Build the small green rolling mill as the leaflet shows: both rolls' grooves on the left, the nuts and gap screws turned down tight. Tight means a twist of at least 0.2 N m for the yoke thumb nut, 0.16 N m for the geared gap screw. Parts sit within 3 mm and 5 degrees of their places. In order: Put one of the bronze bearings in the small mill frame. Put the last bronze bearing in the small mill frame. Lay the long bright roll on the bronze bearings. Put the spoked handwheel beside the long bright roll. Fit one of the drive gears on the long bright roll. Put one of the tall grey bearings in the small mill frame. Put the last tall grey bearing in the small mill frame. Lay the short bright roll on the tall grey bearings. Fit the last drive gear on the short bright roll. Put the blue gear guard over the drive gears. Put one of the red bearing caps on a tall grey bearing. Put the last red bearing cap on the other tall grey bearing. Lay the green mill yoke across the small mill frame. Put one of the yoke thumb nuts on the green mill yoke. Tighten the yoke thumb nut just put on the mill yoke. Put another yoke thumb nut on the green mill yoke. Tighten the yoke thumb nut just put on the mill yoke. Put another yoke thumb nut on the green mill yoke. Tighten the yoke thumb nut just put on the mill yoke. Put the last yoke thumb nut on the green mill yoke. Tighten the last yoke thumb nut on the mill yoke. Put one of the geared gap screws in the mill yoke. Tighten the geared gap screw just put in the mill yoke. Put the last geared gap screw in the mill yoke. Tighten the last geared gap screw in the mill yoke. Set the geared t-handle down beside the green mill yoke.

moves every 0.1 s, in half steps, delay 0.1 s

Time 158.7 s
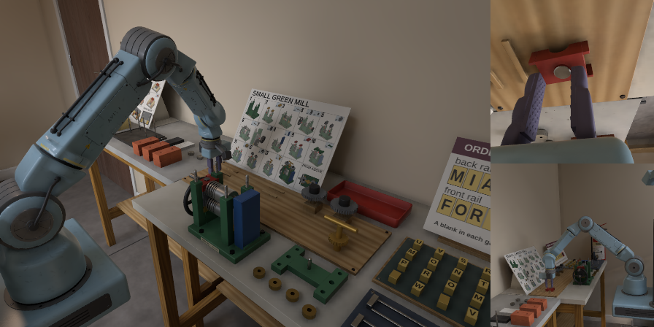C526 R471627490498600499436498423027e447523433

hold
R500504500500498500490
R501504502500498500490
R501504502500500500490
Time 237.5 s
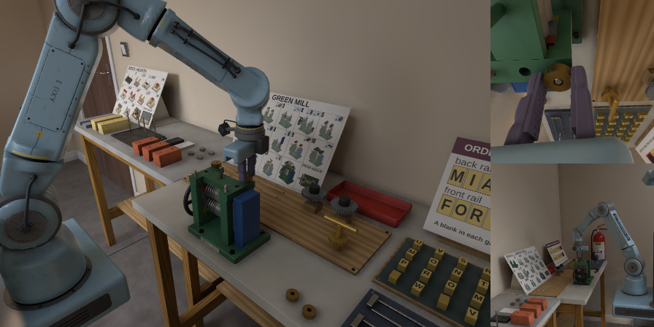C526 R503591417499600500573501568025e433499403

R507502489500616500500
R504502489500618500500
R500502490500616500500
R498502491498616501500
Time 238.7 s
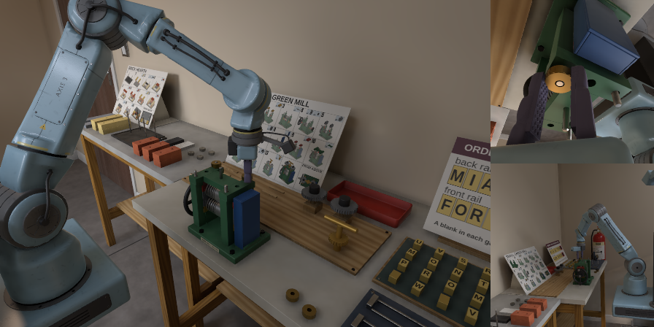C526 R500591411500600501487501401024e428504423

R509500495500434500500
R514498499499398498500
R514498504500388497500
R513498510500386497500
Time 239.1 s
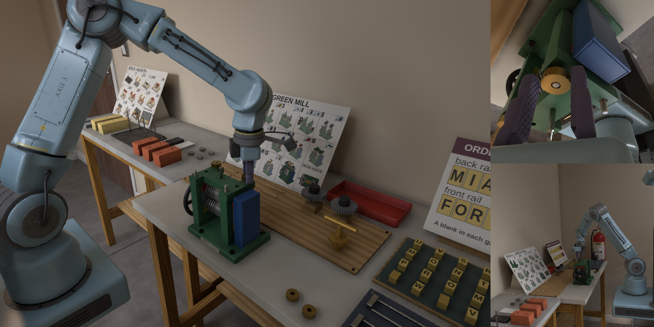C526 R502592411500600500536500407033e430502417

R513498510500386500500
R510500512500386500500
R506500513502386499500
R501500514500386497500
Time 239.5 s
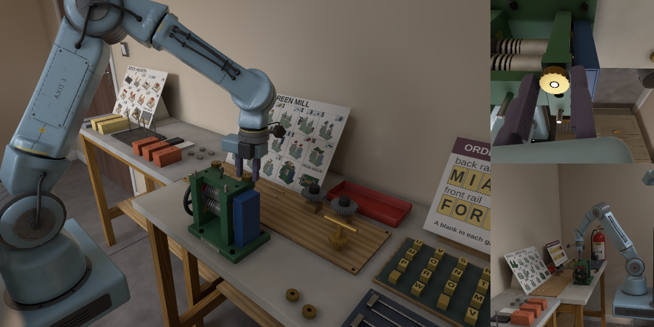C526 R505592414499600500595501468033e433501409

R500500516499386498500
R497500515499386498500
R493500513500388500500
R489500512500386500500
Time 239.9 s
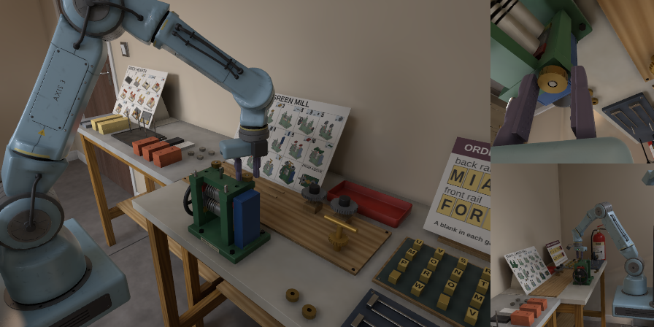C526 R504592417500600500586500552033e434499404

R488500510500386500500
R487498506500388497500
R487498503500390497500
R486500501500390500500
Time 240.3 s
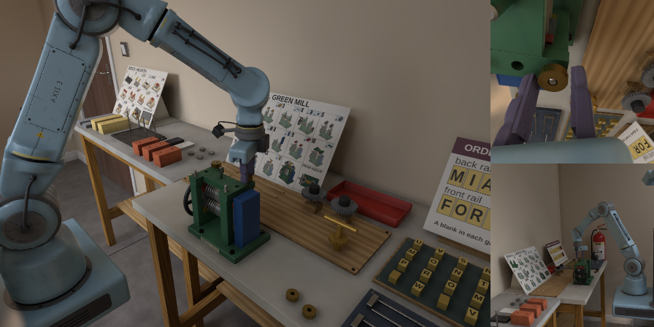C526 R501591418500600501517499599033e434498399

R485500497500390500500
R485500494499394498500
R488500492499396498500
R491500492500396500500
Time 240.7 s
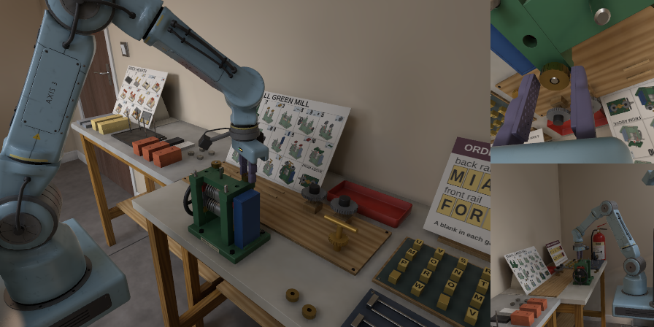C526 R498591418499600500438500578033e433496394

R493500488502398499500
R494500487500396497500
R499500486499396498500
R502500486500398500500
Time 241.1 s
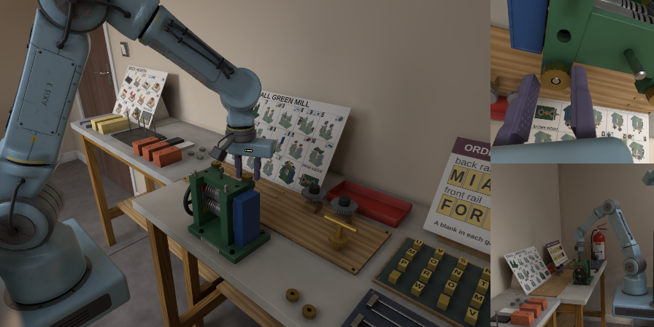C526 R497592415500600500401500510033e433496389

R504500486500398500500e510500471
R504500486500398500500
R507500489500396500500
R511500494502396499500
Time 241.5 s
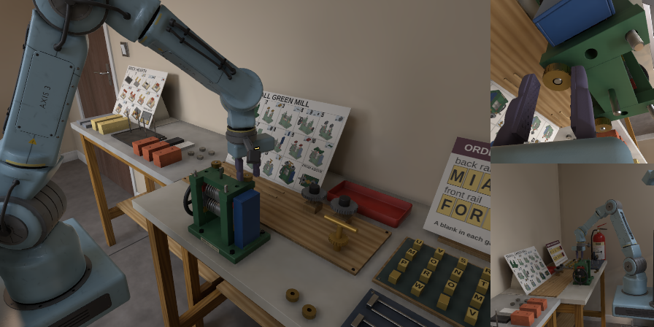C526 R498592412499600500423499437033e435496383

R513500497502410499486
R510500500500450500500
R505500503
hold
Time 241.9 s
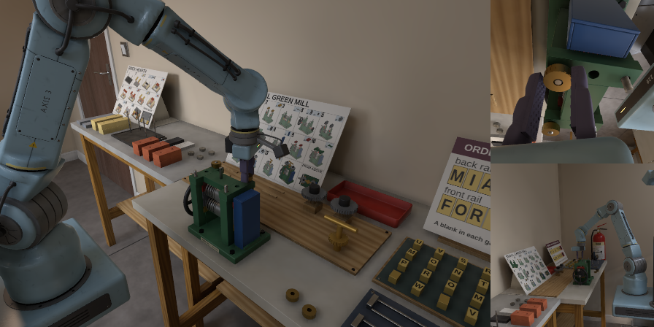C526 R500591411499600500465500406025e437497381

hold
hold
R501500504502500499490
hold
hold
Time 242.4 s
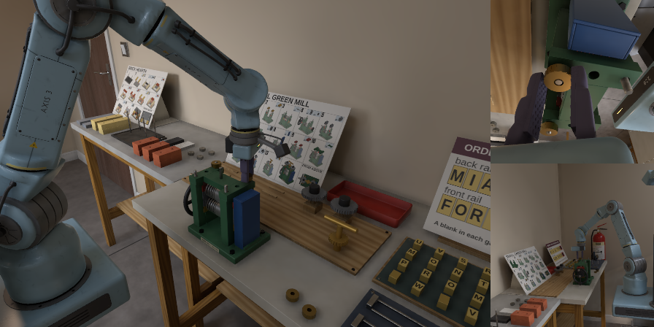C526 R500591411499600500465500406025e437497381

R498500507500546500500
R495502509500590500500
R494502512500606500500
R496502514500606500500
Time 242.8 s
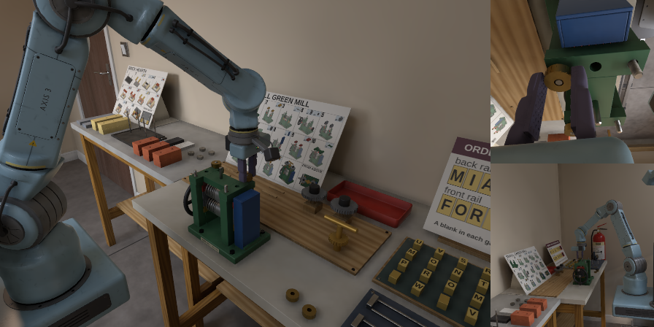C526 R498591412499600500423499436025e436496384

R498502514500606500500
R503502516500606500500
R504502515500608500500
R507502515502606499500
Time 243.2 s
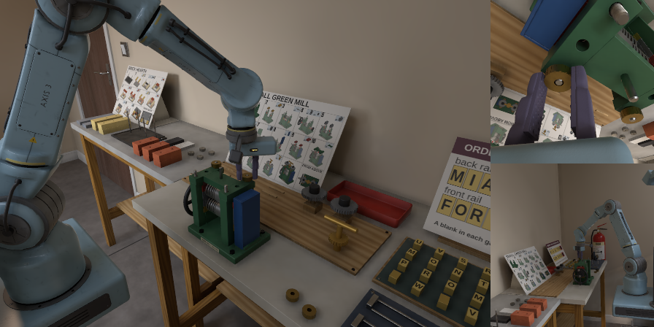C526 R497591414499600500401499510025e434496389

R510502515502606499500
R511502514500606500500
R512502508500606500500
R511500507501608502500
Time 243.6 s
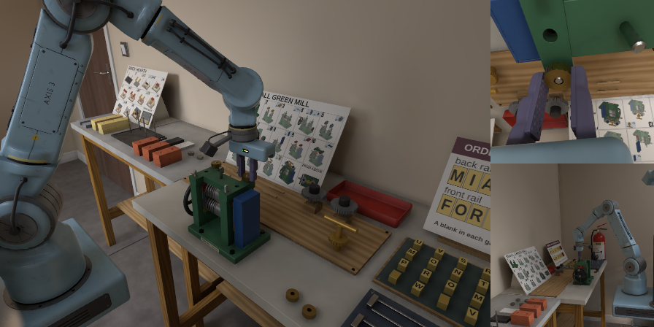C526 R499592417500600500437500578023e433496394

R512502506501610502500
R512502503501612502500
R514502502501612502500
R513502500501614502500
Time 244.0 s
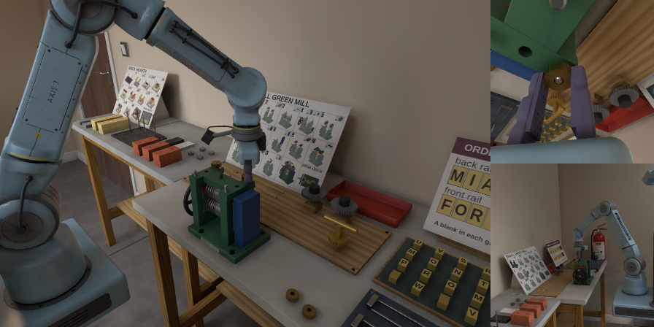C526 R501592417499600500515500599023e434498399

R513502497501616502500
R512502496501618502500
R509502495500616500500
R508502494500616500500
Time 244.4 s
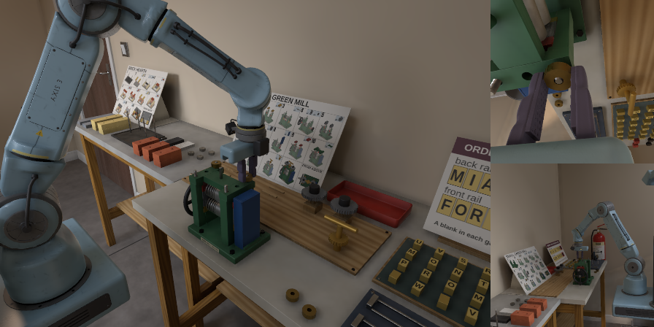C526 R503592416499600500585500553023e433499404

R505502493501618502500
R504502492501618502500
R502502493500618500500
R499502493500616500500
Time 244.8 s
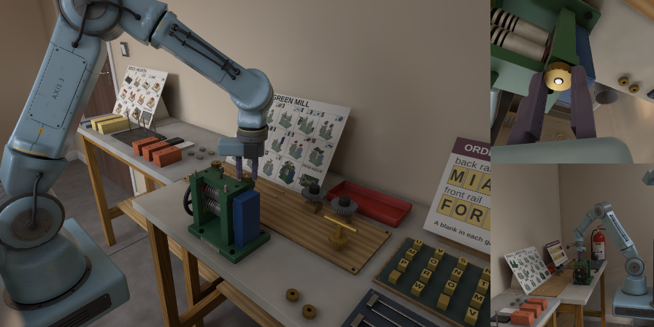C526 R503592413499600500595501469023e432500410

R498502494500616500500
R495502497500618500500
R494502499500618500500
R494504499501618502500
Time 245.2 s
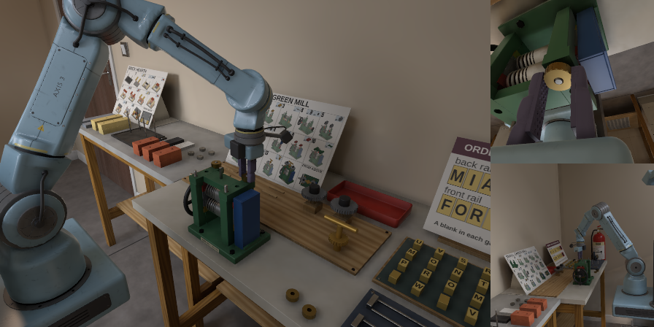C526 R501592412499600500538500407023e429502418

R494504502500616500510e490518542
R497502500500580500509
R500502497500530500500
R505500496500470497500
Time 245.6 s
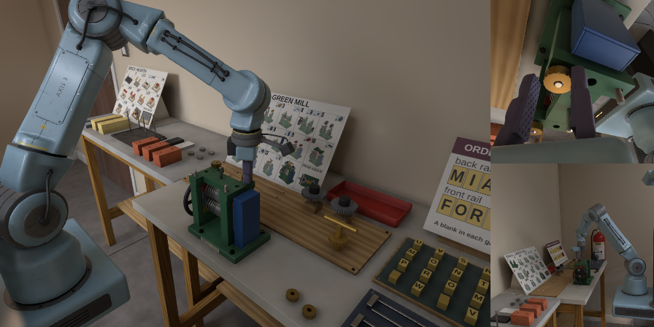C526 R500592411499600500483500401033e428504423

R510500500500416497500
R514498502502392499500
R515498506502386499500
R513498510500386497500
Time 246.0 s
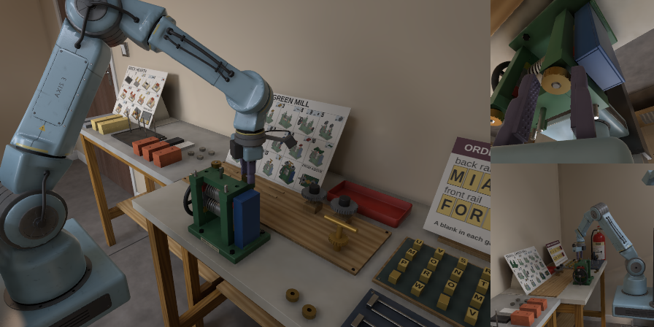C526 R503592412499600501554501416033e431502415

R512498511499386498500
R507498512499388498500
R504500515502386499500
R500500516500386500500
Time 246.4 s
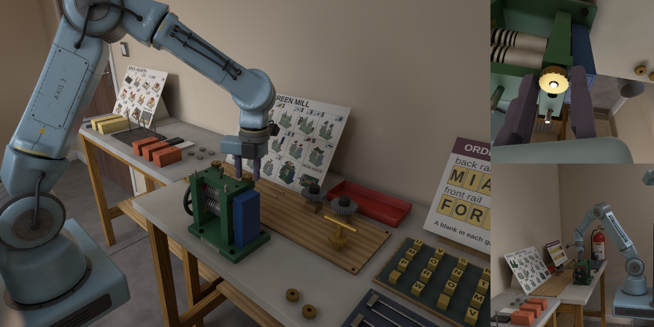C526 R505592414500600501599500487033e433500408

R498500514499388498500
R496500514500388497500
R492500512500386500500
R489500512500386500500
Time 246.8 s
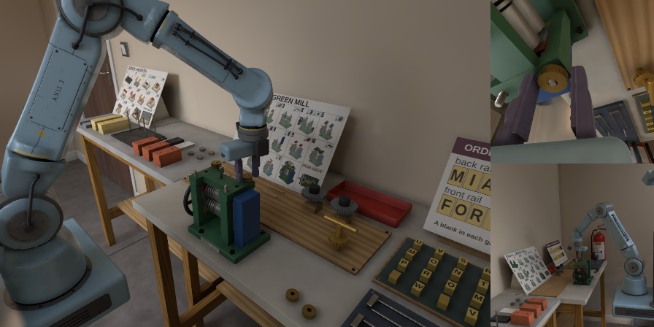C526 R504592417500600500574500568033e434499403

R488500510499388498500
R485500504499390498500
R486500501500390500500
R486500498500392500500
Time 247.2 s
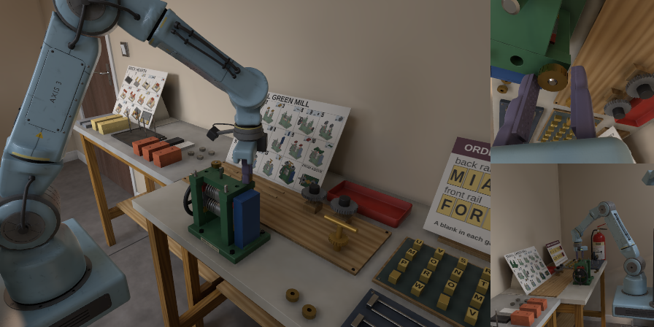C526 R501592419499600500497500600032e434498398

R486500496500392497500
R488500494500394497500
R490500490500396500500
R491500489500396500500
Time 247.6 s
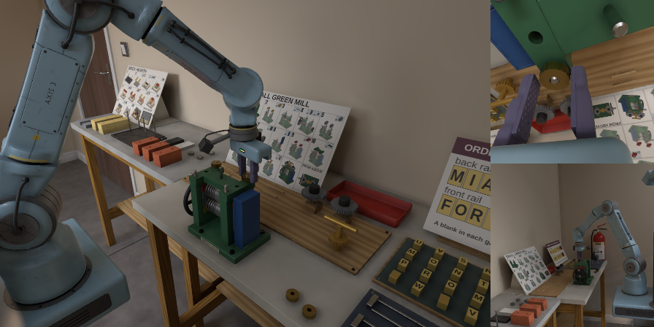C526 R498592417499600500425499566033e433496393

R493498488499396498500
R494498487499396498500
R499500486500398500500
R502502486500398500500
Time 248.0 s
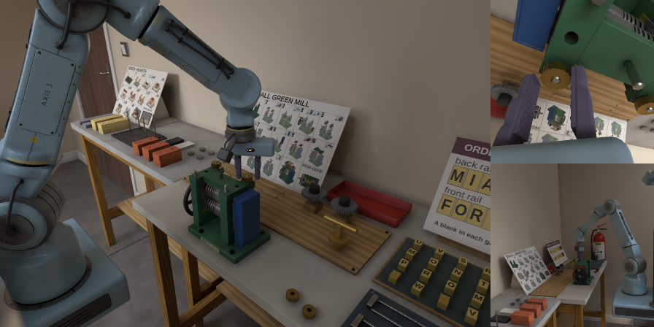C526 R497592414499600500400499493033e433496388

R504502486500396500500
R507500489502396499500
R511498491502398499500e513504472
R512500496500398500486e519506472
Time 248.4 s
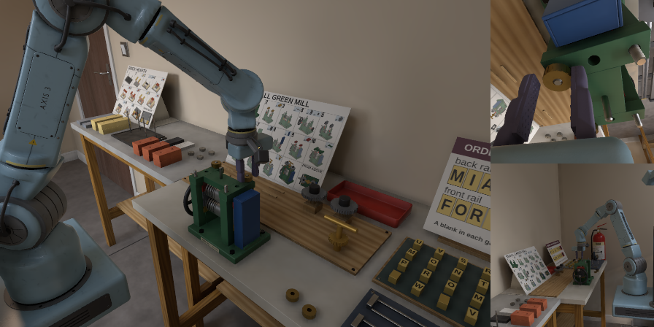C526 R498592412500600500428500431033e435496384

R510502497500424500500
R507502502500466500500
R504500505500492500500
hold
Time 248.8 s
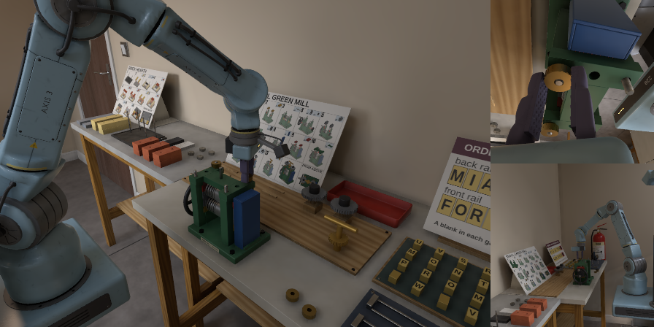C526 R500592412499600500465500406024e438497380

hold
R498500504502524499490
R497500505502552499500
R495500509500578500500
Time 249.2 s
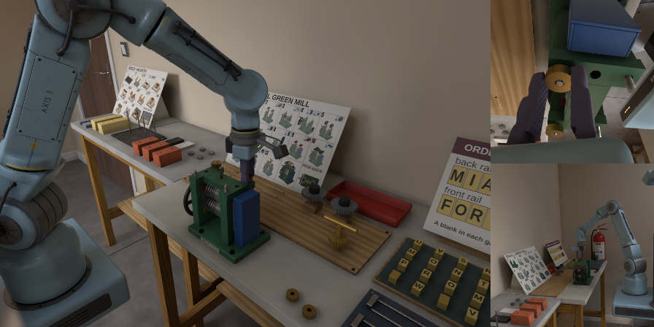C526 R499592412499600500449500414023e437497381

R494500512500596500500
R496500514500606500500
R497500515500606500500
R500500516500608500500
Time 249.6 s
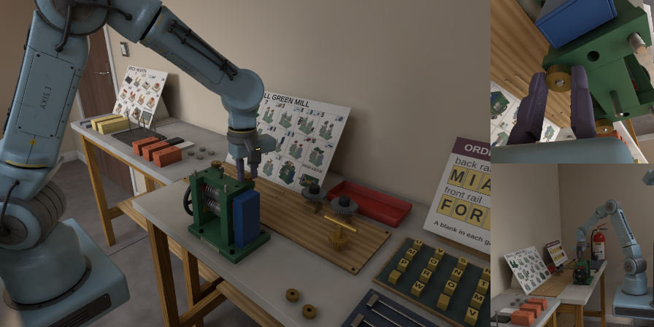C526 R498592413499600500404499473023e435496386

R503500516501608502500
R505500516503608500500
R508500517500608500500
R511500514500606500500
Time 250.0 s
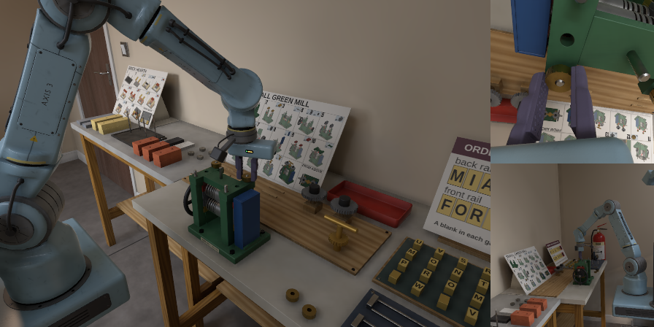C526 R498592416499600500414499551023e434496391

R513500513502606499500
R516500510502608499500
R517500509502610499500
R518500506500610500500
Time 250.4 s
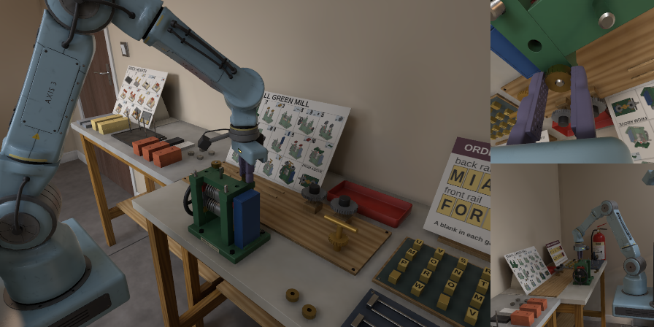C526 R499592417499600500477500597023e434497396

R518500503500612500500
R518500501502614499500
R517502496502612499500
R516502495500612500500
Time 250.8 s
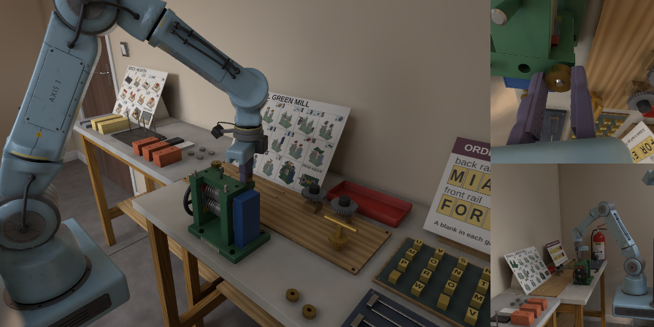C526 R502592417499600500558500582023e434498401

R514502492500612500500
R511502491500612500500
R508502488500612500500
R506502488500612500500
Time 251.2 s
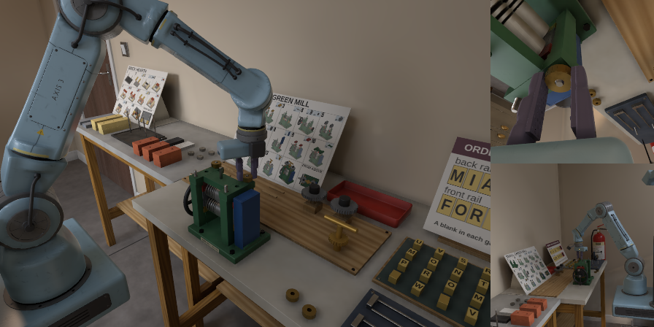C526 R503592415499600500599501512023e433499407

R503502488500612500500
R500502490500614500500
R497502490498614501500
R494502492498614501500
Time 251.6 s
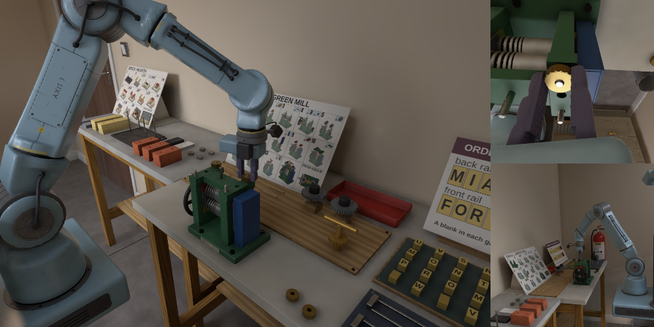C526 R503592413499600500576501435024e431501413

R501500504502468499490
R503500507502418499490
R502500506502446499490
R501498502500490500490
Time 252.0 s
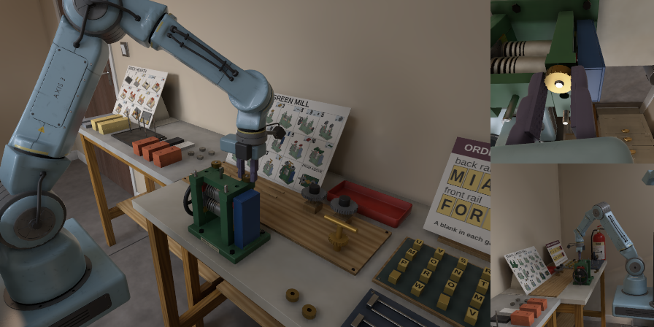C526 R503592413500600500585501447024e432500412

R500498500500500500490
R500498500500510500490
R499498498500532500500
R497498497501550502500
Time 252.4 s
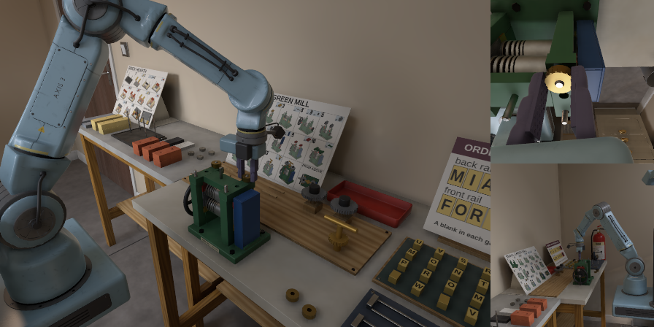C526 R503592413500600500579500438024e431501413

R495500494501558502500
R493500495500558500500
R493500498500556500500
R494500499501558502500
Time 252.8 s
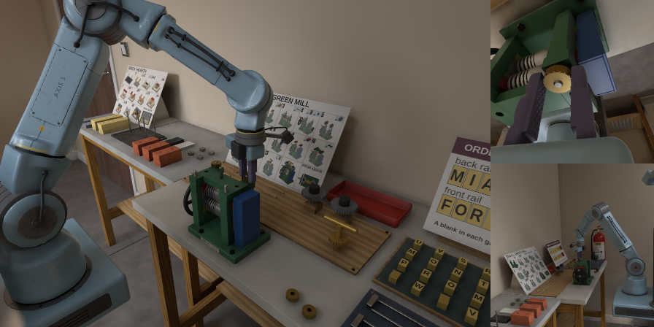C526 R502592412500600501546500411025e430502416

R493500501501556502500
R493500501500548500500
R496500501500526500500
hold
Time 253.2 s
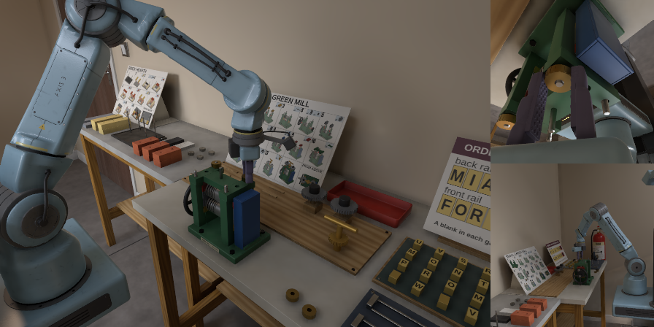C526 R501592412500600500515500401024e429503420

hold
R498500501501500502510
R498500501501500502509
hold
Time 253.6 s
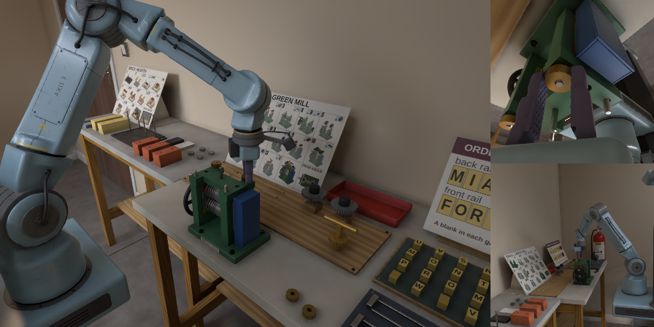C526 R501592412500600501515501401032e429503420

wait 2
R500500497
R502488496
R502460496
R507448484500490500500
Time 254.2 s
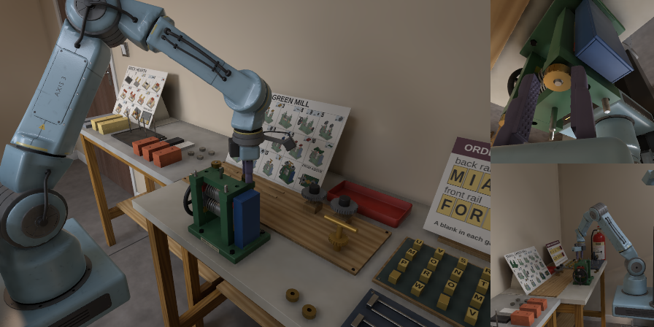C526 R501591411500600501515501401032e429502419

R525468452499466498500
R543492422499446498500
R548500413500440500500
R546504414500438500506
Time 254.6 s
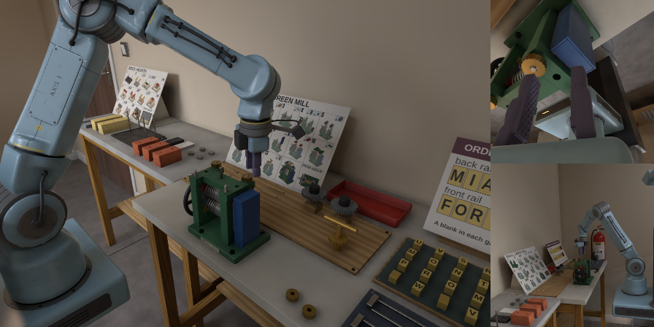C526 R508584399500600501543501410032e435501409

R545512418499438498500
R542526425499436498500
R534544440499436498500
R526560456499438498500
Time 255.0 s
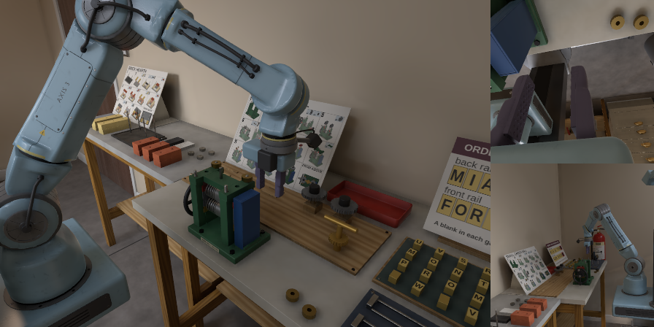C526 R517588382500600500580501439038e446505401

R520576464498438501500
R518586468498438501500
R519590469499438498500
R517590471499438498500
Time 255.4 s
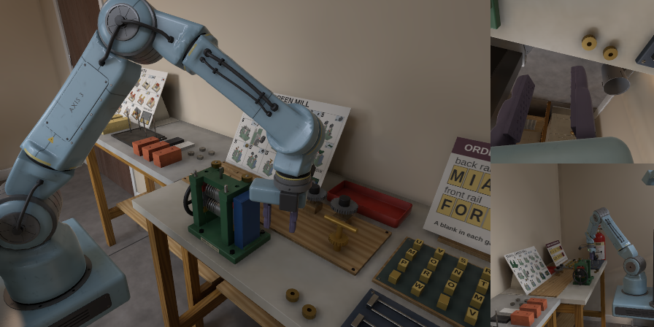C526 R521605374499600499599501483038e457512394

R517590471500438500500
R514576476500448500500
R507538487500474500500
hold
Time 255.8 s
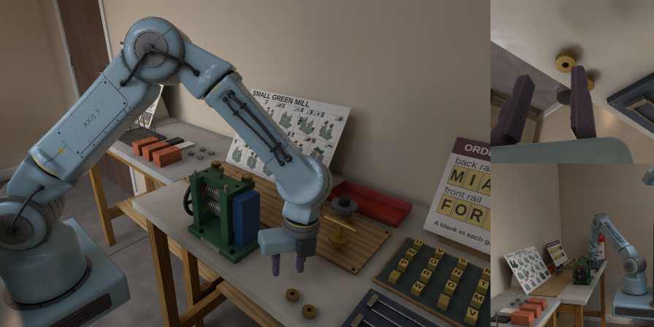C526 R525623368499600499597502524038e466519388

R500498500499500498500
hold
R500500500500500500500
R500506497
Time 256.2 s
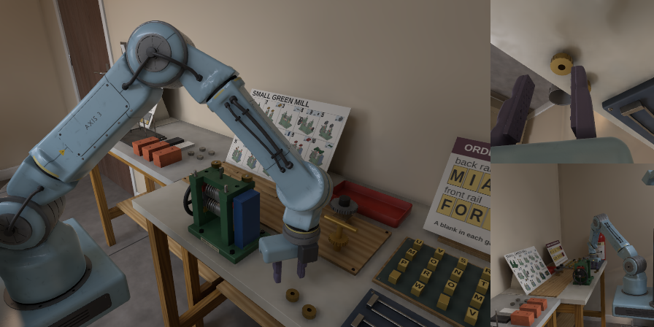C526 R525623368499600499597501525038e466519388

R503520488
R505532481
R503534482e518518478
R500528487e513514482
